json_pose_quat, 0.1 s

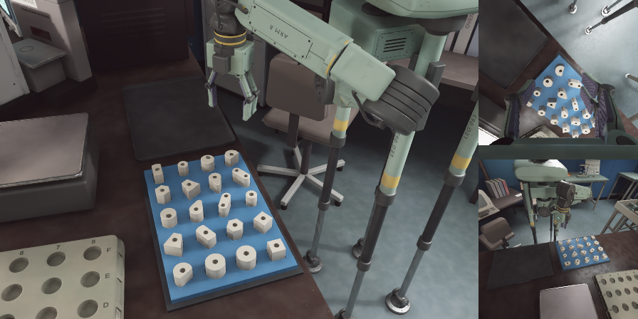R 535 60 178, 1 -1 -100, -70 71 -1, 80. Base. Camera 753 801 659, -23 -73 -64, -95 31 0
{"arm": {"position": [0.535, 0.060, 0.178], "rotation": [0.002, -0.378, 0.926, -0.005], "gripper": 0.080}, "base": [0.000, 0.000, 0.000]}

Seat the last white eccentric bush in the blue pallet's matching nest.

{"arm": {"position": [0.530, 0.059, 0.177], "rotation": [-0.001, -0.378, 0.926, -0.004]}}
